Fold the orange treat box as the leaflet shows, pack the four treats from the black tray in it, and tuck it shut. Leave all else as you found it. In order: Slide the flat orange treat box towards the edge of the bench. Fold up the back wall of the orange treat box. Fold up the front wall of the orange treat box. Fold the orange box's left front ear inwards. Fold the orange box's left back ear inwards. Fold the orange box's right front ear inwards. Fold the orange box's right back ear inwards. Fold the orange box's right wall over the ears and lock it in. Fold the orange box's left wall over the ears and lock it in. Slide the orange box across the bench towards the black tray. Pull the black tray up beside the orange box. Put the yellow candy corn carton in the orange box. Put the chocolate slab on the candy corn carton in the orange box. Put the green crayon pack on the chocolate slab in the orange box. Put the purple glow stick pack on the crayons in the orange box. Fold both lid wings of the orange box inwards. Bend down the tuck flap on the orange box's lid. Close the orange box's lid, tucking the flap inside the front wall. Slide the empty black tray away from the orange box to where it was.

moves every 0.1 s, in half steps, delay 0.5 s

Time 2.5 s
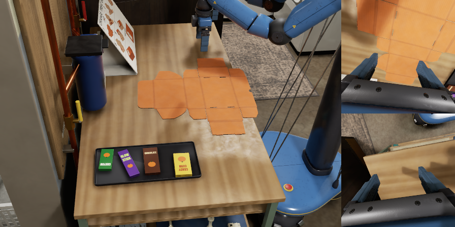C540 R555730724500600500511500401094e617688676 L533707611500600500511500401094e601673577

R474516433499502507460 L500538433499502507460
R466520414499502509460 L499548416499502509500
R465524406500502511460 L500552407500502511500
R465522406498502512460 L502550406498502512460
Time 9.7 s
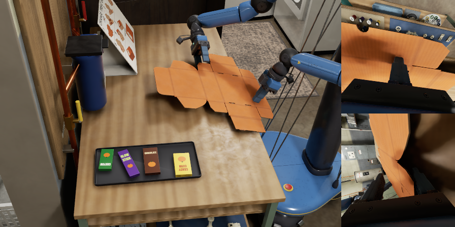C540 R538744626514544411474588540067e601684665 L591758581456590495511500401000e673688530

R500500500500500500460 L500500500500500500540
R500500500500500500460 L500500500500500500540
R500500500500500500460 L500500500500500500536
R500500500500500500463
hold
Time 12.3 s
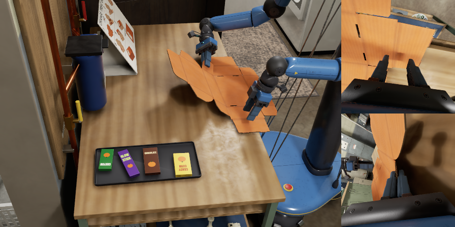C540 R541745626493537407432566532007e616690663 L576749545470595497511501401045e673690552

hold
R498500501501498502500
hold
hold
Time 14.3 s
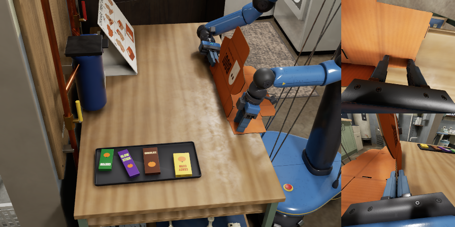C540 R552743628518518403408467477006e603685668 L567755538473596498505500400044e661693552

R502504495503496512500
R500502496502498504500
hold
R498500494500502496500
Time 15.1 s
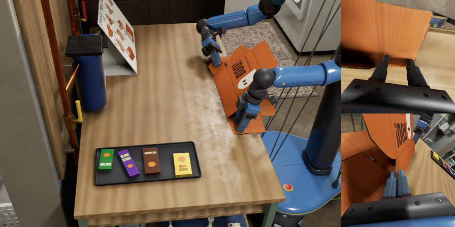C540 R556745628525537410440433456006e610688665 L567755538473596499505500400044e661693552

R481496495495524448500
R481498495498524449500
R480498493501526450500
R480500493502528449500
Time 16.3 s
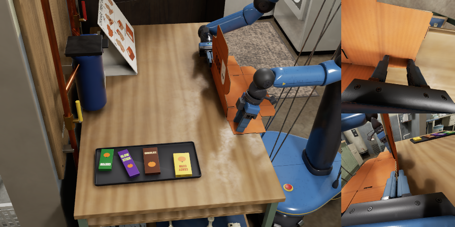C540 R548743628506515401400507495006e606686668 L567755538473596498505500400044e661693552

hold
hold
hold
hold
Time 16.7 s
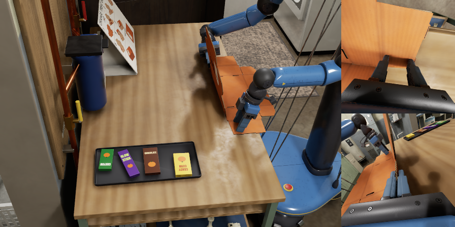C540 R547743627501517402402520503006e609687667 L567755538472596498506500400044e661693552

hold
hold
hold
R496502502499502498500
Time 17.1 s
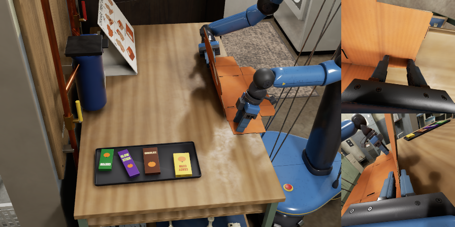C540 R547743627501517401402520503023e609687667 L567755538472596498506500400044e661693552

R491500510502502488500
R487498521502500480500
R486496539503498475500
R485494552504500474500 L496512502
R489490557507500491500 L498508501501500502500
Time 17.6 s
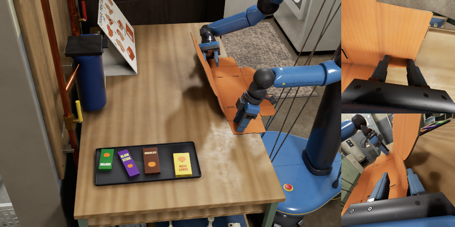C540 R547743627501517401402521503043e609687667 L567755538472596498506500400044e661693552

R498488551511496511500 L503504501500500504500
R504488535518494527500 L509494501500498506500
R507488521523494538500 L516484502500498506500
R511488515526492546500 L518474501499498507500
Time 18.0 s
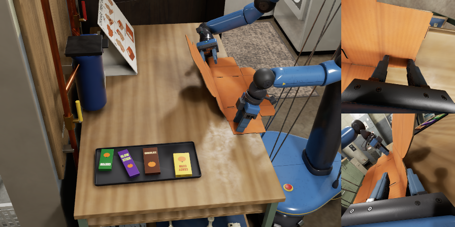C540 R545743632503518402406533503043e604685670 L567755538472596498506500400044e661693552

R511488515526492546500 L518472501499496507500
R509488516526492546500 L515474500499496509500
R509488516526492546500 L515476500499496509500
R509490516526492546500 L515474500499496507500
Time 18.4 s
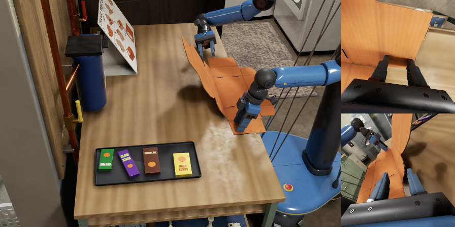C540 R544740643503527404404528505043e606686672 L567754538470595498506500400045e663692553

R508490514525492544500 L515474500500498506500
R506490510519494535500 L513480501500498506500
R504494509513496525500 L509486501
R502498506507498512500 L504494500
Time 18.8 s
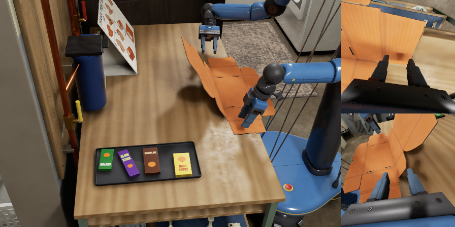C540 R546738647496546411400493501043e619690667 L571748538465594497509500400045e670691554

hold
hold
hold
B499500500
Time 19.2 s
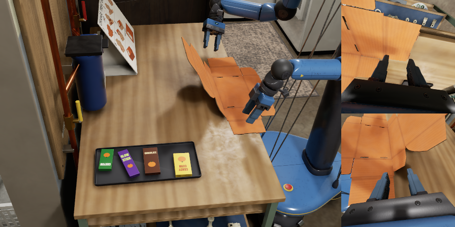C540 R548735650484558420408462491043e629692663 L574743538460592496511500401045e676689555

B492500500
B478500500
B463500500
L512494502499500503500 B452500501
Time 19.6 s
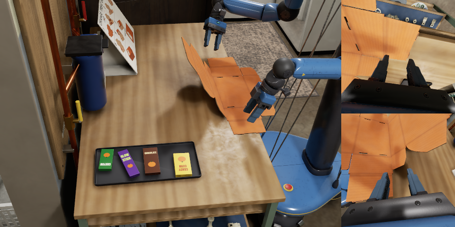C540 R548735651481560422410457489043e631692662 L575742538460591496511500401045e677689556

B446499501
B445499501
B450500500
R494502500500500500500 B460500500
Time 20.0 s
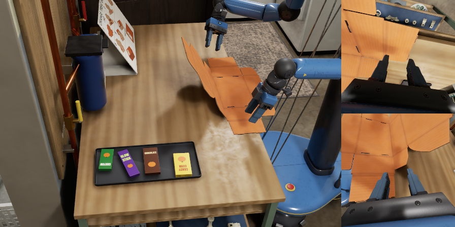C540 R551736651482560422410458489043e635692663 L578743538460592496511500401045e681689556

B474500500
B489500500
hold
hold
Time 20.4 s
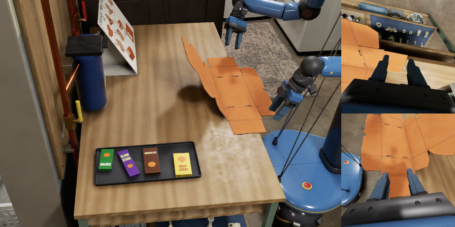C540 R576734654481560422410457489043e658692665 L603742541459591495511500401045e705689559

hold
hold
hold
hold
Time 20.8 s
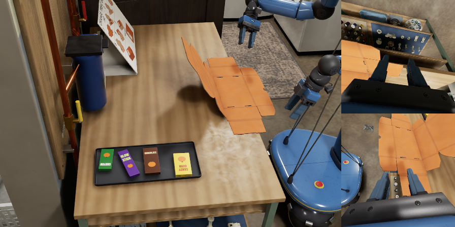C540 R588734655481559422411457489043e670692667 L616742543459591495511500401045e717689560

hold
R497502499
hold
R499500498500498500508 L501500502500500500507
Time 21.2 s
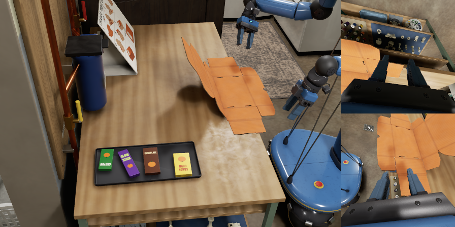C540 R587735655481560422410457489043e670692667 L614742542460591495511500401045e717689560

R495498489507492506500 L505500511500500504500
R486498478517482510500 L507502523499500509500
R476496462526470515500 L510506535499500513500
R467496451532462519500 L511508547498500516500
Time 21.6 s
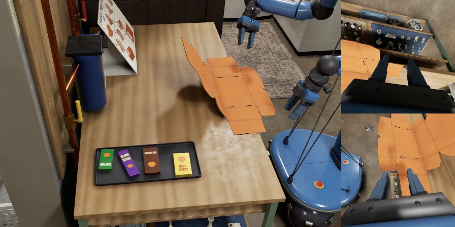C540 R587735655481560422410457489043e670692667 L615742542459591495511500401045e717689560

R464498446537458521500 L513508553497500519500
R463496444538456523500 L513508553498500520500
R463496444538456523500 L513510553500500520500
R464496446537458521500 L513510553500500520500
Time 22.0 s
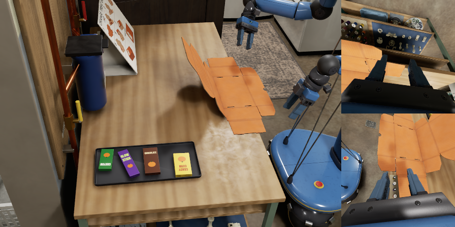C540 R586735653484564425413455480044e669692667 L615743545457590495511500401052e720688560

R466502445537458521500 L508516555499500518500
R465508443538458523500 L502524556499500518500
R465518443536456524500 L490536558499500518500
R465526443535456522500 L481548562501500517500
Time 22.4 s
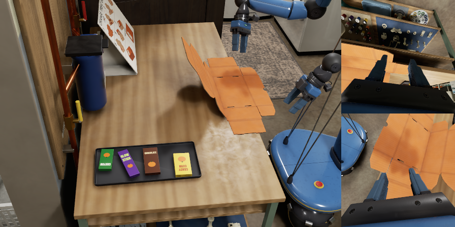C540 R578734641494581441433453442051e661691665 L618744556445583493512499401052e729685551

R467530442537458521500 L474552563500500515500
R468532444535460522500 L473552559500500515500
R474540454527468519500 L472540546499500513500
R482550468521476513500 L467528531499500509500
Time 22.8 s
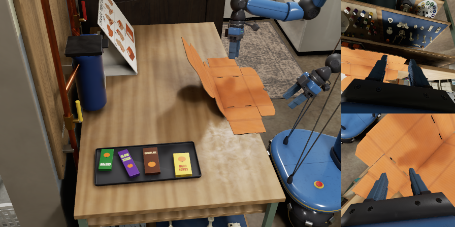C540 R570735628495594466465466413051e652689659 L620748568433574492512499401052e726684536

R492556486511488506500 L465514515
R498554496 L464500502
R500544500 L471488497
R500530500498500501500 L479476496
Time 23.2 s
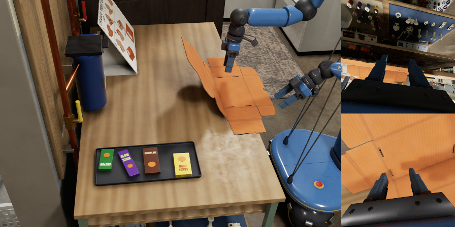C540 R563742615486599490501490401051e645686650 L614760582424565491512500401052e711689536

R501522502 L487454499
L487436499501500497500
L475430497501500493500
L461434495501500491500
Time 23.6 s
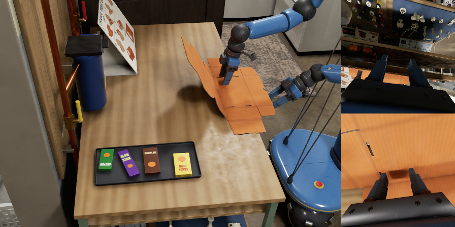C540 R560754611481598498512501401051e643684646 L606763586422561491512500401052e705691543

L444446495502500488500
L432460494502500488500
L425480492502498488500
L424502490502498488500
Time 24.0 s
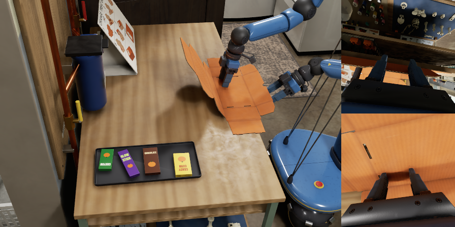C540 R560755611480598498512500401051e642683645 L604754586422562491512500401052e707691543

L434516493501500491500
L449520493501500493500
L468514496
L484508498
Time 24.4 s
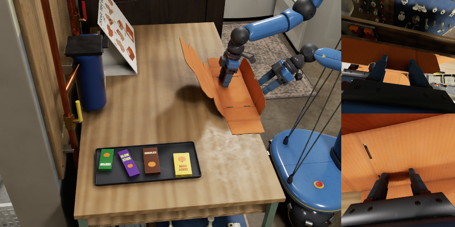C540 R560755611480598498512500401051e642683645 L593742584428569492511500401052e703692549

L493504499500498500500
hold
L503500501501500497500
L514496503501500493500
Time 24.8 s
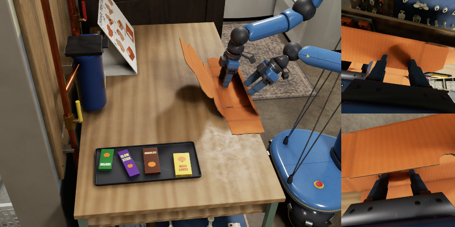C540 R560755611480598498512500401051e642683645 L580744583434574493511500401052e691693555

L541490505502498484500
L568486506502500473500
L578500506502500464500
L578520500505500461500
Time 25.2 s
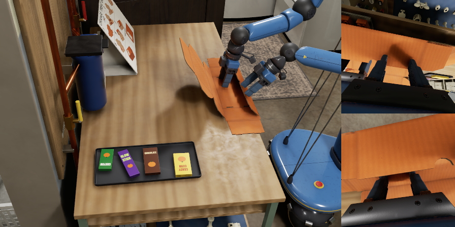C540 R560755611480598498512500401051e642683645 L578744582434574492512500401052e690693556

L562528476509500464500
L542532450511500469500
L527530430512500476500
L521526420512502482500
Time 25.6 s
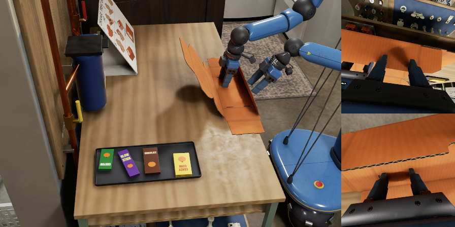C540 R560755611480598498512500401051e642683645 L587741584442581494512500401052e693693554

L517524417511502485500
L517522417511500485500
L513518432510500487500
L508514451505500491500
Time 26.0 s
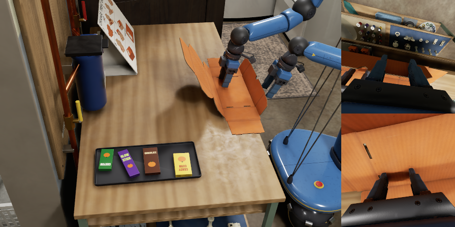C540 R560755611480598498512500401051e642683645 L601746579465594499512503401052e697693554

L502508473502500495500
hold
hold
hold
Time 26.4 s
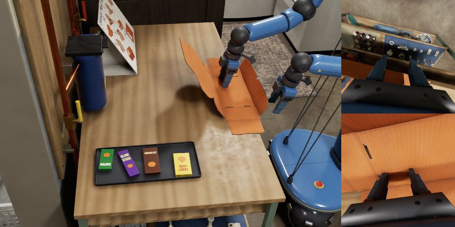C540 R560755611480598498512500401051e642683645 L606751560477597509511512401052e699693556

hold
hold
L496502500
L493504499
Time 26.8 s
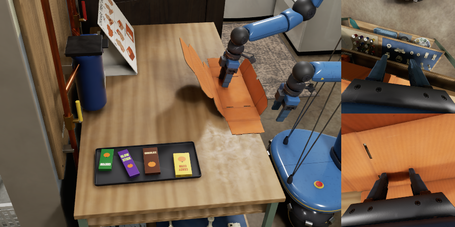C540 R560755611480598498512500401051e642683645 L607753554481597512512515402052e697693556

hold
hold
hold
L482500499
L462498496
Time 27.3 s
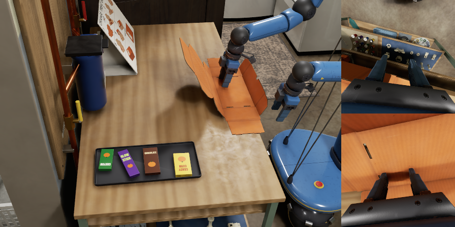C540 R560755611480598498512500401051e642683645 L607753554481597512512514402052e697693556

L440498492499502498500
L427498491
L423496497
L426494509496500500500
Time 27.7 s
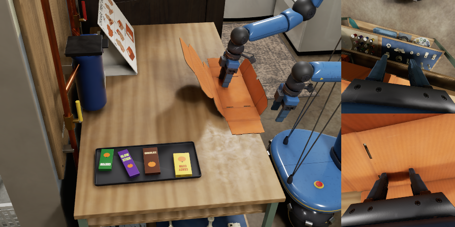C540 R560755611480598498512500401051e642683645 L607753553481597512512514402052e697693556

L436492529491500499500
L446492547489500500500
L463492557487500499500
L480494560487500499500
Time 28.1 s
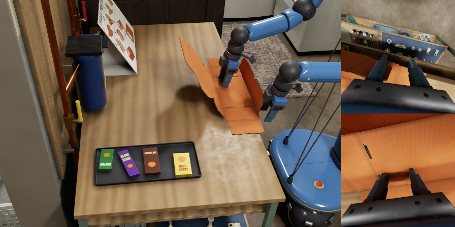C540 R560755611480598498512500401051e642683645 L593752552482598512511514402051e685693555

L498502557491500499500
L510508546495500498500
L512510528497500499500
L505506511
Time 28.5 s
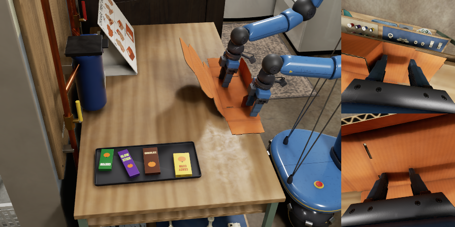C540 R560755611480598498512500401051e642683645 L581751560482598505511507401051e672691555

L494500492
L485496474504500500500
L482498447510500504500
L483500423519500509500
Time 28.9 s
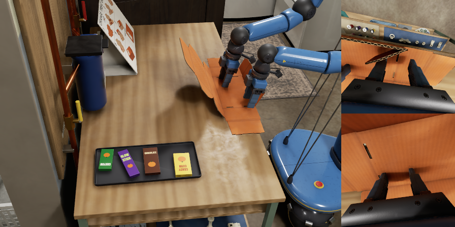C540 R560755611480598498512500401051e642683645 L581751571483599498511500401051e669690559

L477502414529500507500
L467506416534500503500
L448506422536502498500
L433504433535502496500
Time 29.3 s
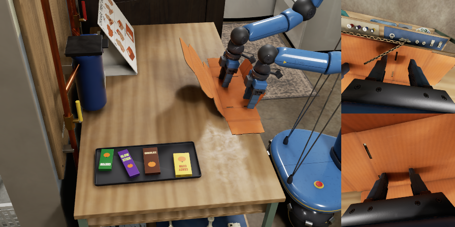C540 R560755611480598498512500401051e642683645 L580750567482598500511502401052e670690558

L416500449529498503500
L406498466520494511500
L399496481513492516500
L398496495510490520500
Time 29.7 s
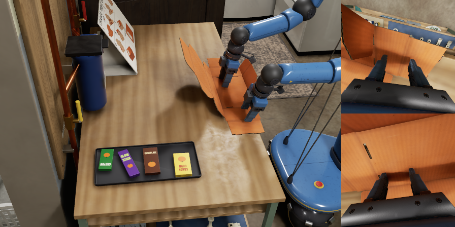C540 R560755611480598498512500401051e642683645 L574751549478595523510525404052e667690552

L413496515505492517500
L438498534502494510500
L481502543
L522502538500500500500
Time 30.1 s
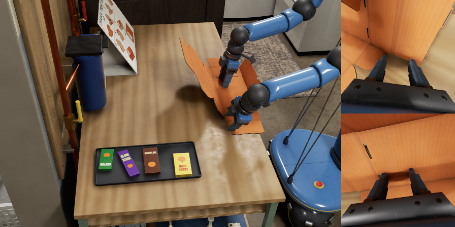C540 R560755611480598498512500401051e642683645 L556751539473587541510545411052e646680540

L555500527500504496500
R503522503 L569500519500504494500
L576512522496504491500
L568512528489504489500
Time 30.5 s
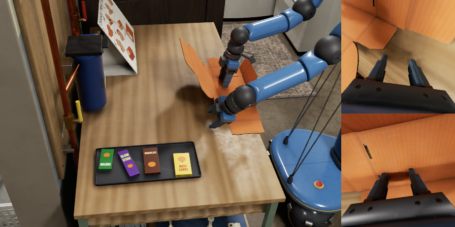C540 R560755611481598498512500401051e642683645 L540749543462582543509550414052e632668537

L551514544475506487500
L535516557460506482500
L517510562450506478500
L501506560450504478500
